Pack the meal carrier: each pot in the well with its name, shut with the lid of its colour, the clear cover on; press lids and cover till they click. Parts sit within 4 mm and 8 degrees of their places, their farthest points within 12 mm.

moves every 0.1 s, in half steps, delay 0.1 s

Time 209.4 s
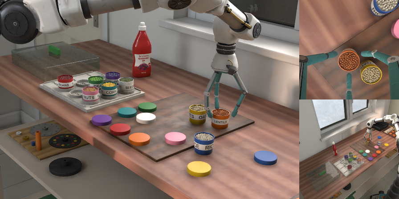C522 R566658603500600500408500538070t500459699i536520700m464521699e519545535

Ri496497500m504498500
Rt500504500i495498500m504498500
Rt500504500i495498500m504497500
Rt500504500i495498500m504497500
R497492499t500504500i495497500m504497500
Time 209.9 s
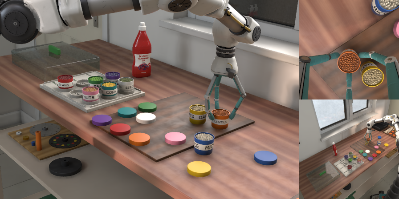C522 R566659603500600500408500538057t500465699i530518700m469518699e519545535

R497480499t500499500i500499500m504498500
R496464497t500502500i496497499m504498499
R495440498t500507499i490494498m509495498
R492420497t500512498i485492496m513493497
R480412505500494500500i485492496m513493497
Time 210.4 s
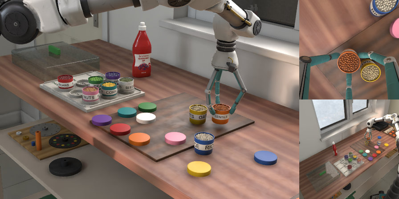C522 R566651603500600501408500538054t500466699i528516700m471516699e518540534

R464416513500488500500
R438436528498476501500
R418460537498464501500
R403480542498458501500
R400490546500454500500
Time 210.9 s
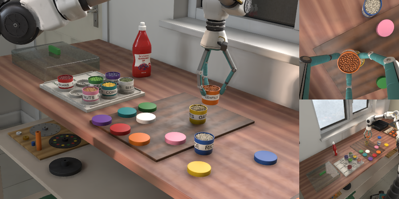C522 R553639609500600500402500520053t500467699i528517700m471516699e515531534

R398494547500454500500
R398498547500454500500
R398498547501454502500
R398498547501454502500
R398498547501454502500
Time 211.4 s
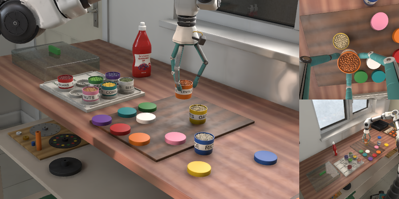C522 R531639620500600500401500486053t500467699i528517700m471516699e514529539

R397500545500454500500
R398500547500454500500
R400498546503454501500
R400498546503454501500
R400500546501454502500
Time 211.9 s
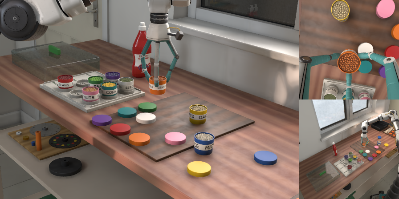C522 R510639630501600500412500452053t500467699i528517700m471516699e512528548

R398500547500454500500
R398500547500454500500
R398500547501454502500
R399500544501454502500
R398500547501454502500
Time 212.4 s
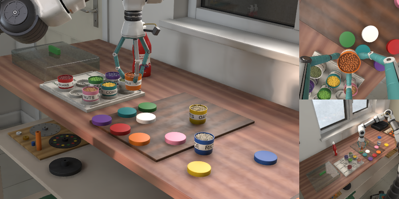C522 R488640640501600499434500425053t500467699i528517700m471516699e507524564

R398500547501454502500
R398502547501454502500
R398502547501454502500
R400502546503454501500
R400502546502454499500
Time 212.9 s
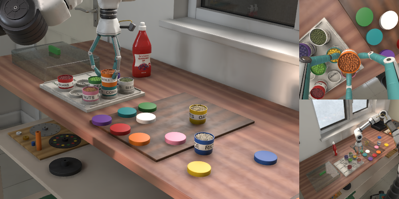C522 R466641650500600500463500407053t500467699i528517700m471516699e497522581

R399502544500454500500
R400502546501454502500
R405502543501454502500e461518561
R414502539501454502500e474530552
R430500529501454502500e489538541
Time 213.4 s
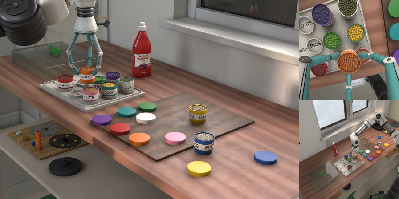C522 R446642660500600499498499400053t500467699i528517700m471516699e486523595

R449500522503456501500e494534529
R470498512502468499500e499522516
hold
hold
hold
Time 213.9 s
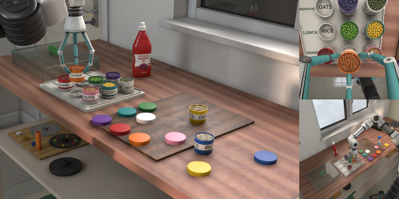C522 R439642663501600500519500402053t500467699i528517700m471516699e485527599

hold
hold
hold
R498498496
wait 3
R499520498
R501542497501500502500
R501560497
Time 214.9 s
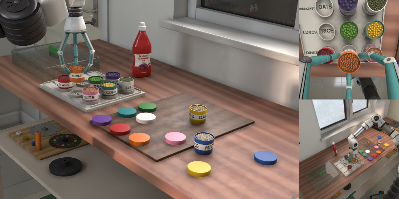C522 R439644663500600500519500402053t500467699i528517700m471516699e485528600

R499562498i487491497
R498550496500500500500
R496536497
R497524499
R496518497
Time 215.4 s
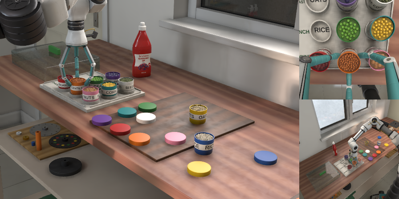C522 R439656663500600500519500402053t500467699i528516700m471516699e484533604

R498510496
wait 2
Rt500505499i493496499m507496499
R497498499t500501500i500500501m500500501
Rt500499500i501500500m499501500
Rt500498500i501501500m499501500
R499498498t500498500i501501499m498501499
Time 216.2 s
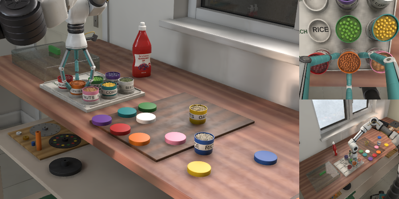C522 R439658663500600500519500402058t500465699i530518700m470518700e484534604

R499494498t500497500i502501500m498501500
R502476495t500492500i508504500m493504500
R507454488t500489500i510506500m490505500
R530440466
R555440443e563482423
R579454420m499501500
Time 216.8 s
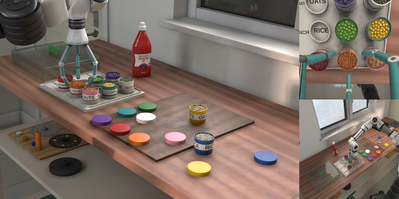C522 R443651660500600500519500402080t500453699i540523700m459523699e489529597

R594472408
R597486402
R597494402
R597498402
R597500402
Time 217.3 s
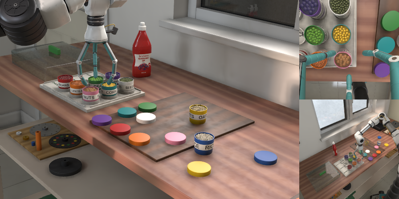C522 R466646639499600501519501402081t500453699i541524700m459523699e508532571

R594500404
R589502408e559596356
R572502423e547614375
R556500442e535636397
R538500459e523670423
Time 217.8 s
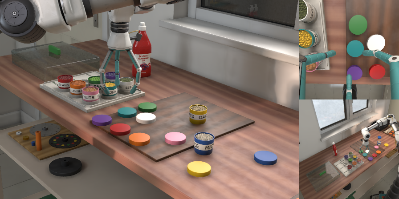C522 R484647622499600501519501402081t500453699i541524700m459523699e520553542

R526500470e506694444
R526500470e492682455
R534500464
R555500445e473622435
R576500423e469592413
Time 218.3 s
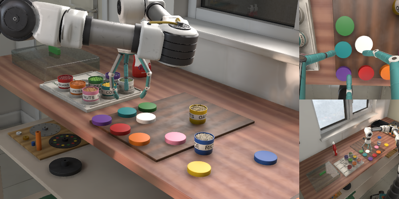C522 R491647615499600501519501402082t500453699i541524700m459523699e519588530

R594502406e469560393
R602504398e469530389
R602502398e469512395
R599502401e469504404
R600502403e466512414
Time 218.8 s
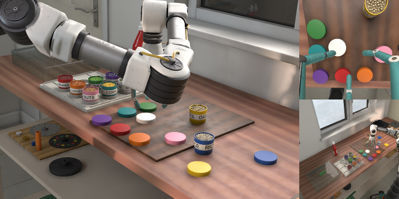C522 R512648596499600501519501402082t500453699i541524700m459523699e513597507

R600502403e464516426
R597504402
R597506402
R594508406
R590510410
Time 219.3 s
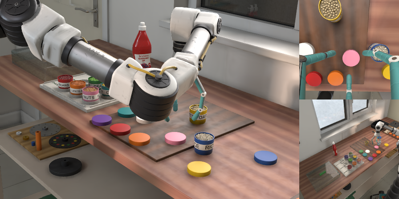C522 R535650575499600501519501402082t500453699i541524700m459523699e505601492

R574516427
R555518445
R532514469
hold
R503500496
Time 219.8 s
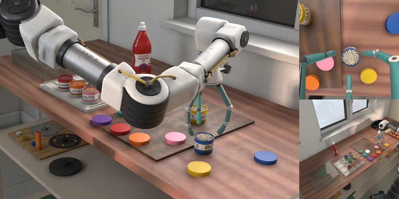C522 R549653562499600501519501402082t500453699i541524700m459523699e502601488

hold
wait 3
R495496503
R495496504
hold
R497498504
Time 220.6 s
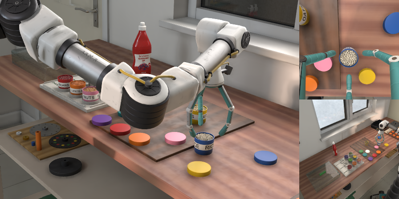C522 R549653562500600500519500402082t500453699i541524700m459523699e503601488

hold
hold
hold
Re504490498
Re507470492
Re510454489
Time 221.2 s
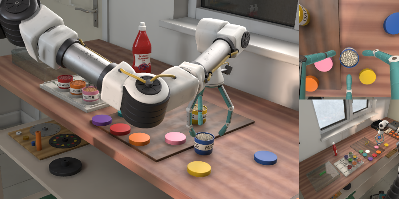C522 R549653562500600500519500402082t500453699i541524700m459523699e503599487

Re511444486
Re510446489
Re511454495
hold
hold
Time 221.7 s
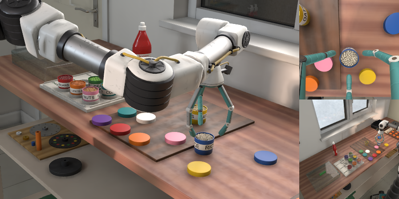C522 R549653562500600500519500402082t500453699i541524700m459523699e505589485

hold
hold
R497520499t500505500i496497500m504498500e498520505
R496542497499500498500e492540506
R496546497t500505500i496497500m504498500e490546507
R497534499t500505500i496497500m504498500e493538508
